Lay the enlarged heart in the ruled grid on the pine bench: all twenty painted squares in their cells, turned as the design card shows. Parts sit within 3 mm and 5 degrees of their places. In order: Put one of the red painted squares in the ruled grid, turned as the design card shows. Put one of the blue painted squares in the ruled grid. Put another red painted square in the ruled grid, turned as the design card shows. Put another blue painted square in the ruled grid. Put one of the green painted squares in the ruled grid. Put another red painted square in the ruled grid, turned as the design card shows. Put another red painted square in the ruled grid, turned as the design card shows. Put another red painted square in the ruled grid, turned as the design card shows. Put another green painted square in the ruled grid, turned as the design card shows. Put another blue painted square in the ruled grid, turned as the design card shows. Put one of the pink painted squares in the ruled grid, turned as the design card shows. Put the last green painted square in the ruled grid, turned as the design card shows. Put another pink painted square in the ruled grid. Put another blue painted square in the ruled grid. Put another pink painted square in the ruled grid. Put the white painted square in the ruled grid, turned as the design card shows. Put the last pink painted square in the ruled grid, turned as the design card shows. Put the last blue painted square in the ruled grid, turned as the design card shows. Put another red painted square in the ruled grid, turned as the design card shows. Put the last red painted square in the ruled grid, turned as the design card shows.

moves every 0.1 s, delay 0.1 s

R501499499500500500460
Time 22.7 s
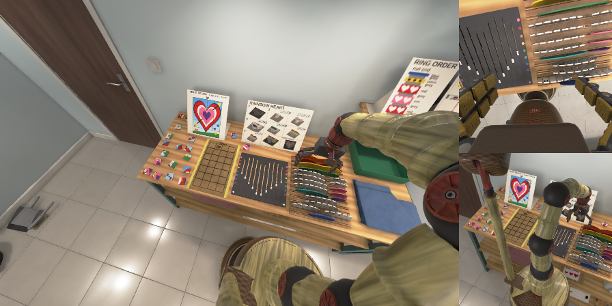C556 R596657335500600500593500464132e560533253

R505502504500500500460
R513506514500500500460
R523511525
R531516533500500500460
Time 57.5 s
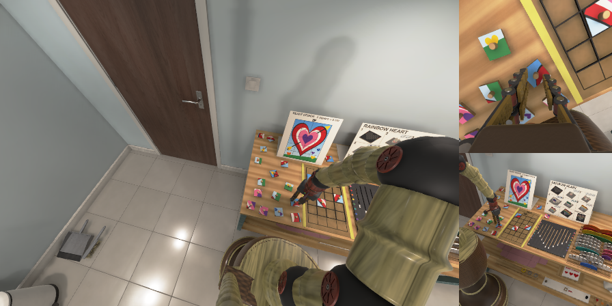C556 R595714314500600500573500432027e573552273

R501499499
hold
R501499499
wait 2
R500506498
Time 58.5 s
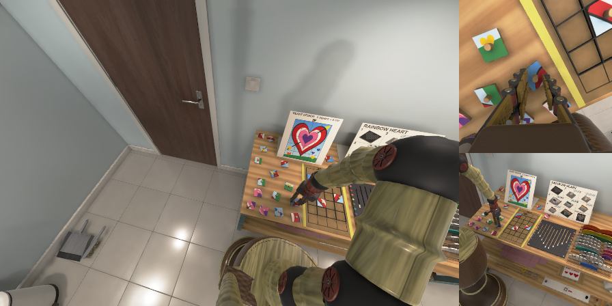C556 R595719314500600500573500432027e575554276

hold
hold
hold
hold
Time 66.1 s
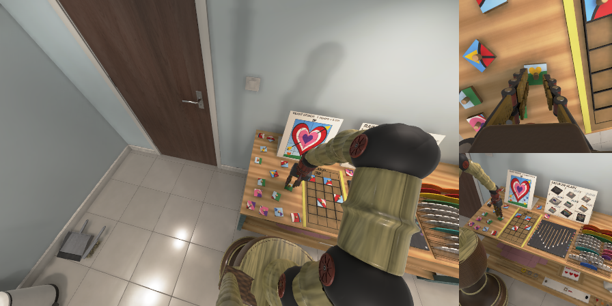C556 R591715338500600500588500453027e571557285

R501512497
R501508498
R500503498
R500500498
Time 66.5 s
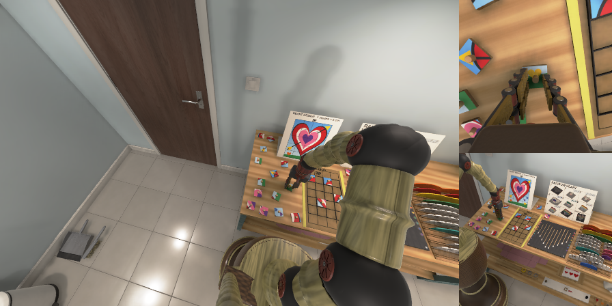C556 R591720338500600500588500453024e572560288

hold
hold
hold
hold
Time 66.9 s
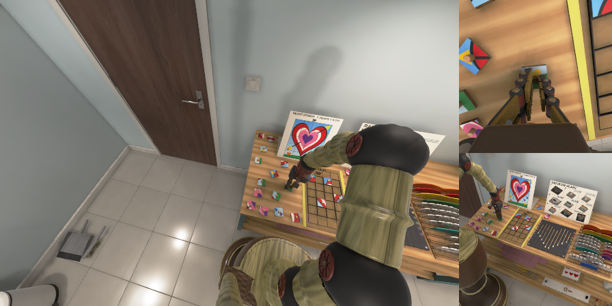C556 R591720338500600500588500453009e572560288

hold
hold
R502499499
hold
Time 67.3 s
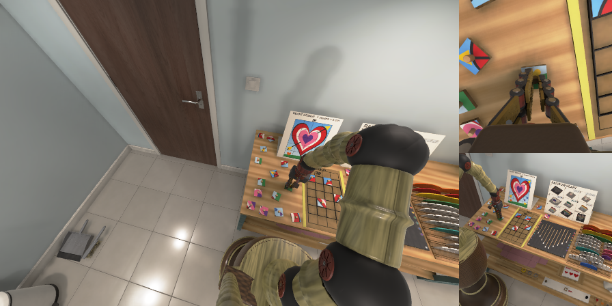C556 R591720338500600500588500453008e572560288

hold
hold
R502486497
R507474494
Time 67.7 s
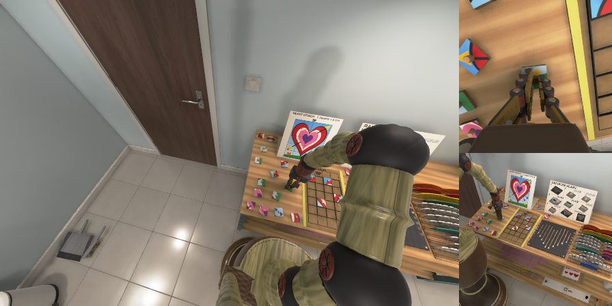C556 R592720338500600500588500452009e572560288

R522471484500499501500
R536478474500498501500
R546487469500497500500
R549493468500495499500
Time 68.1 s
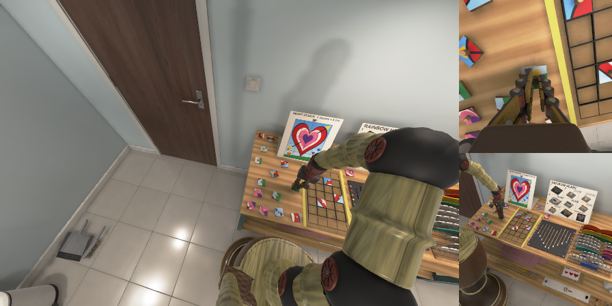C556 R601710332499600501589501454008e575554279

R549497467499495499500
R549498466499495499500
R549499466499495499500
R548499466499495499500
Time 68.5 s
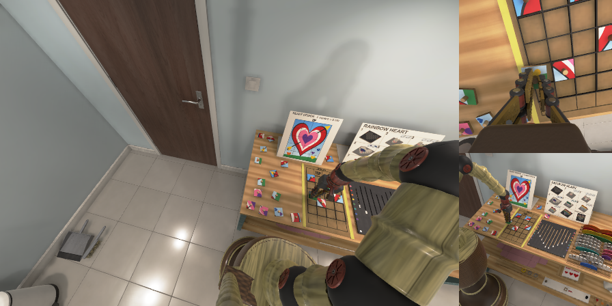C556 R621709318499600501592501460008e585553271

R548500466499495499500
R548501467500495499500
R546504469500496499500
R540507472499497499500
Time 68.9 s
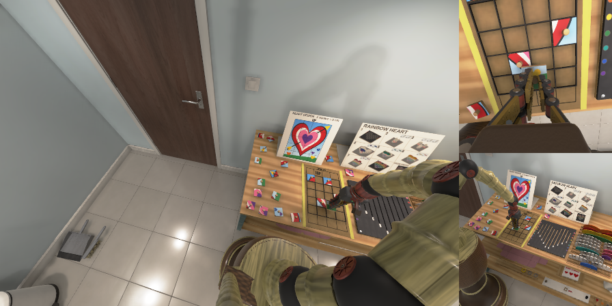C556 R642709304499600501595501467008e595555265

R527512481
R513515490
R503510496
hold
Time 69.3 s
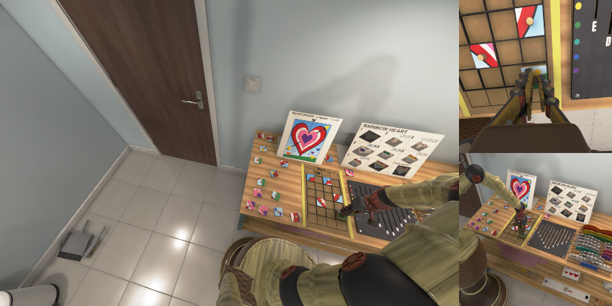C556 R654714296499600500595501470009e604559263

R499498500
hold
hold
hold
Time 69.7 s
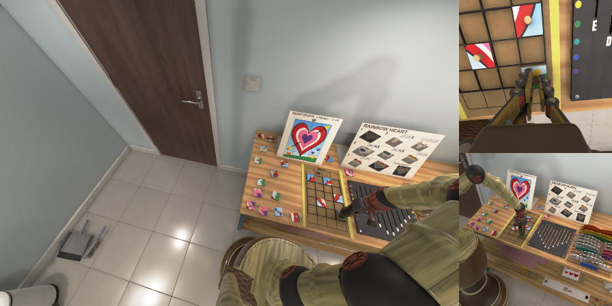C556 R654715295500600500595500470009e604560263

hold
R498498500
hold
hold
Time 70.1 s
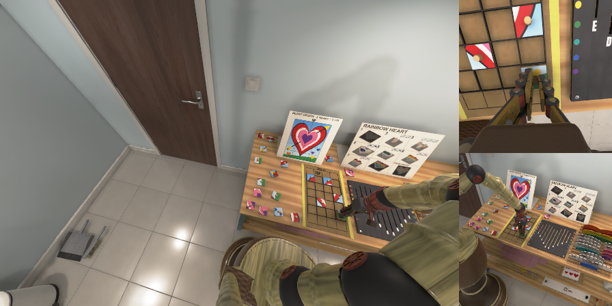C556 R654715295500600500595500470009e604560263

hold
R498502499
R498504498
R498506498
R498505499
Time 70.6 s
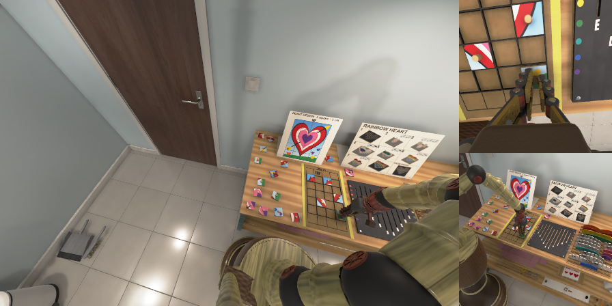C556 R654717295500600500595500470009e605561263

R498504499500500499500
R499502500500500499518
R499501500
hold
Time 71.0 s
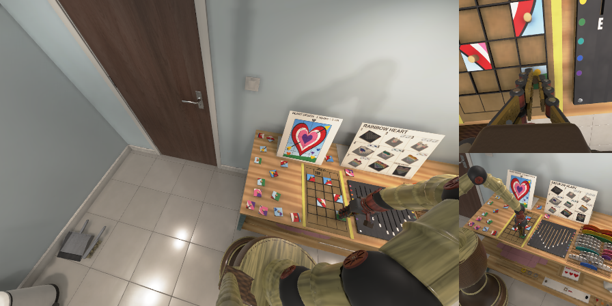C556 R654719295500600500595500470008e606562264

hold
hold
hold
hold
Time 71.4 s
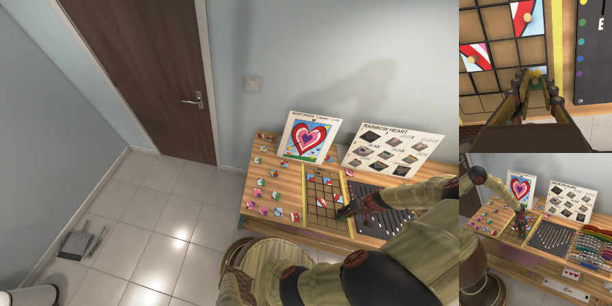C556 R654719295500600500595500470025e606562264

hold
hold
hold
R494487499
R487477499500501500500
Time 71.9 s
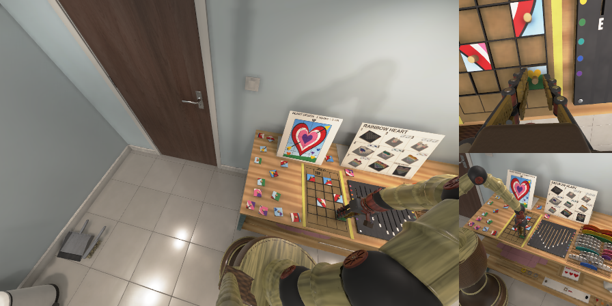C556 R654719295500600500595500470027e606562264

R471478499501508500500
R455487498500518500500
R447493498500527500500
R446496499500534500500
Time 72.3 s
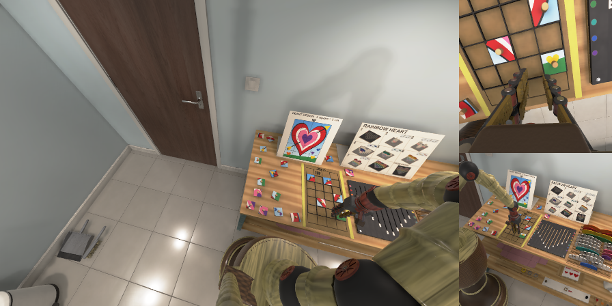C556 R640712295501600500588499453027e596555261

R445499498500537501500
R446499498500538501500
R445499497500538501500
R446500497500538501500
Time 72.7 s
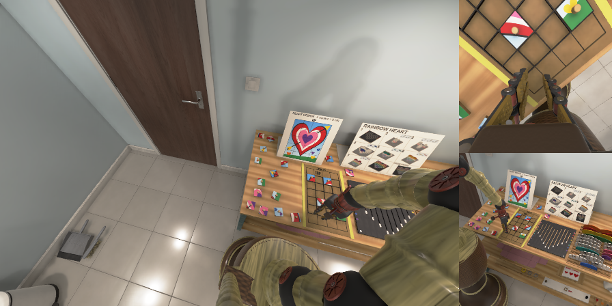C556 R617711294501600500551499414027e584549261

R449502498500538501500e480495505
R453504498500536501500e483497507
R464506498501530501500
R476508498501523501500
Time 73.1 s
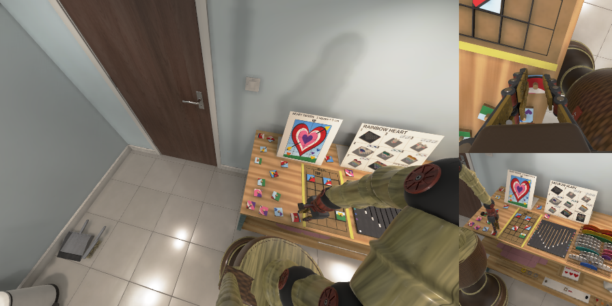C556 R596714294501600499499499400027e574548262

R489505498501513501500
R497501499
hold
R500499499500500501500
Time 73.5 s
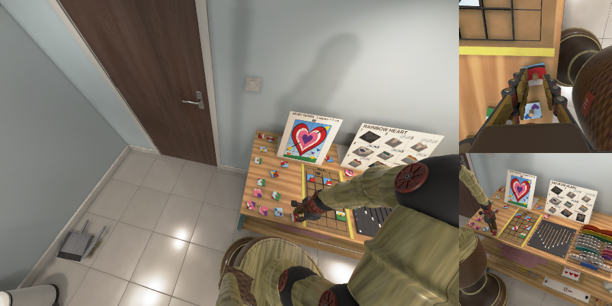C556 R592716293501600500483500402027e572548263

hold
hold
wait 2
R501498499
hold
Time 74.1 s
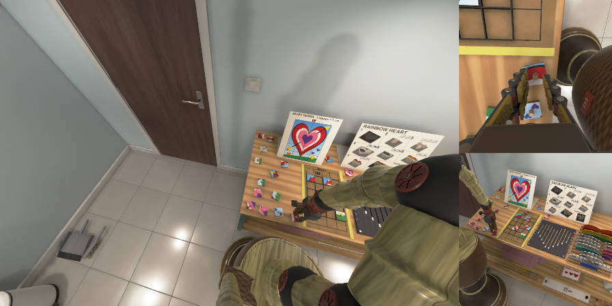C556 R592716294500600500483500402027e572548263

hold
hold
R499505499
R499511499500500500473
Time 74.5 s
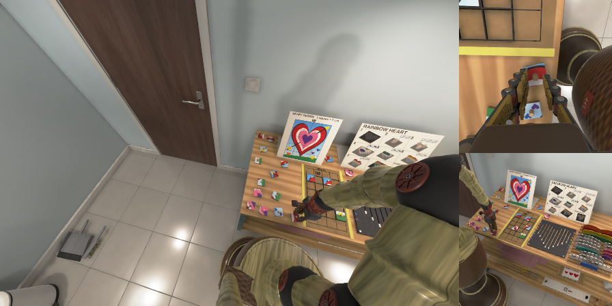C556 R592716294500600500483500402027e572548263

R499512499
R499508499
R499503498
hold
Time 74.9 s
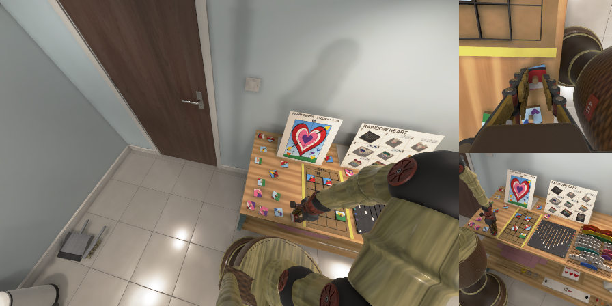C556 R591721293500600500483500402022e574552267

hold
hold
hold
hold
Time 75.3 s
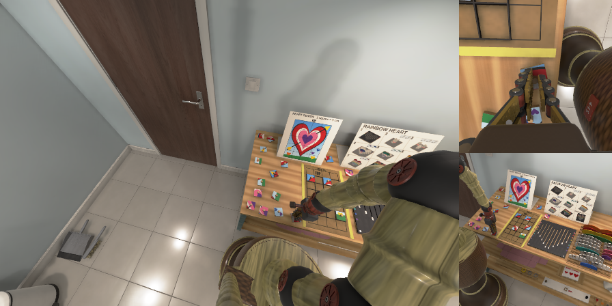C556 R591721293500600500483500402009e575552267

R501487501
R503475503500498500500
R508474509500489500500
R513482516500478500500
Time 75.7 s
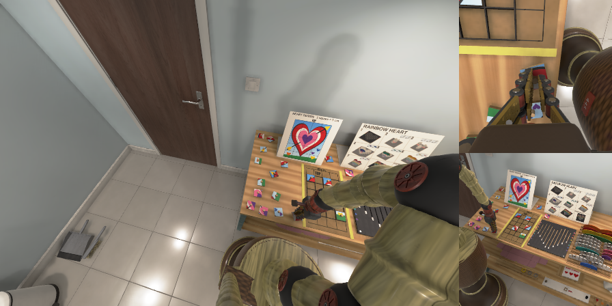C556 R592714295500600500486500401009e572548263

R517489522500466501500
R518493524500457500500
R518495523500454500500
R518495523500453500500
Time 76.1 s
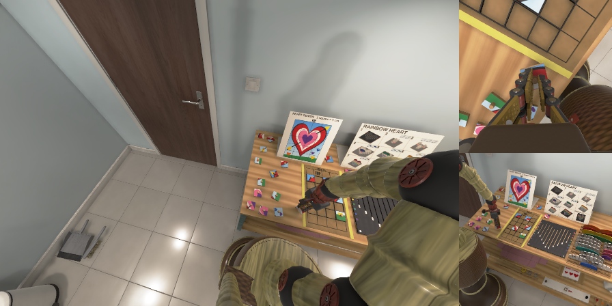C556 R599710304500600500539500408009e573547264

R518496522501453500500
R517498523501453499500
R517499523501453499500
R518498523500452500500
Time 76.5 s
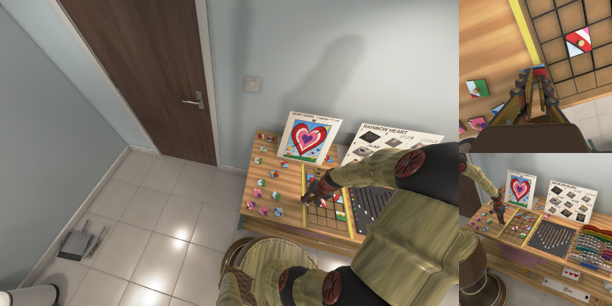C556 R607709315500600500589500455009e577550269

R518498522500452500500
R518499522501453500500
R517499523501453500500
R517499523501453499500
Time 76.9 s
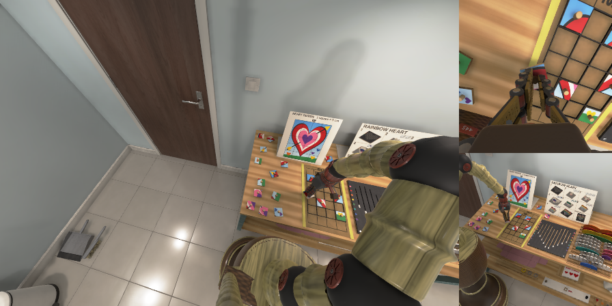C556 R615710325500600500597500524009e581553275

R517500522501453499500
R518501521501454500500
R517502520501461500500
R515505519501471499500
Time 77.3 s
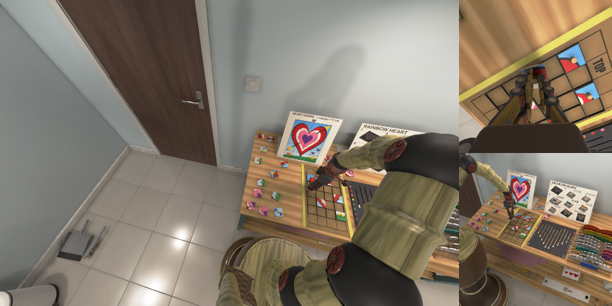C556 R622710334500600500560500580009e585558280

R511510514500484499500
R507514508
R503510503
R500502500
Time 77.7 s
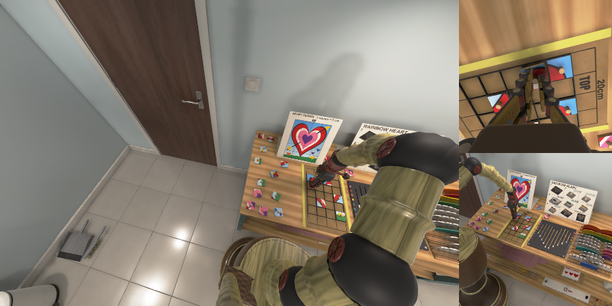C556 R627716340500600499543500591009e589563285

R499497499501500500500
hold
hold
R500501500500501500500
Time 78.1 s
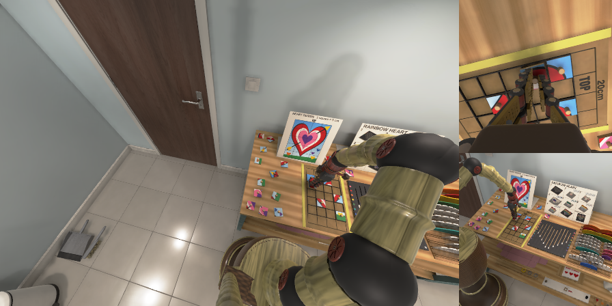C556 R627716340500600500542499591009e589564286

R499504500500503500500
R499506499
R499505499
R500504499500500500500
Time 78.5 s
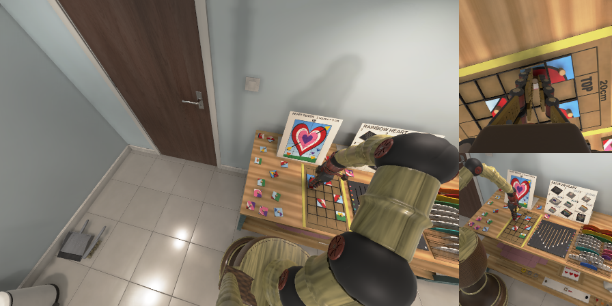C556 R626718340500600500545500589009e590565287

R500503499500500500518
hold
hold
hold
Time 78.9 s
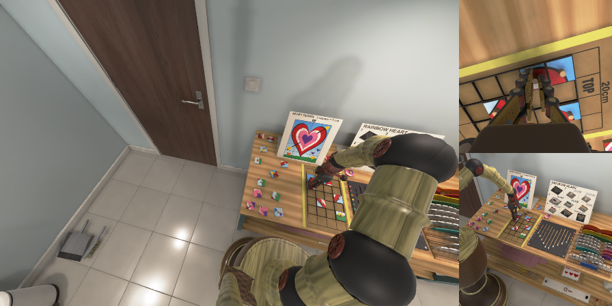C556 R627720340500600500545500589009e590566287

hold
hold
hold
hold
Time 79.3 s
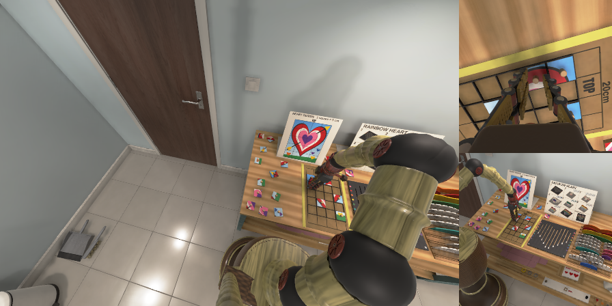C556 R627720340500600500545500589027e590566287

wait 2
R495487501
R487477504500501500500
R469478511500504500500
R451487516500509500500
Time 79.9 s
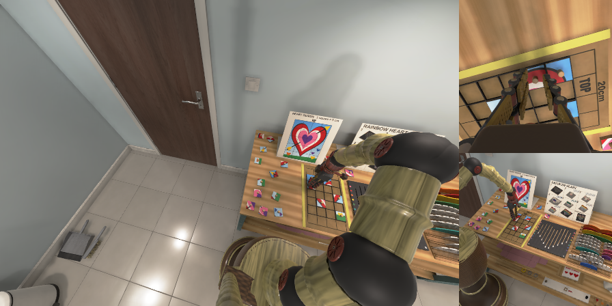C556 R624715341500600500545500589027e587563286

R442494521500515500500
R441497522500518500500
R441499521500520501500
R442499520500520501500
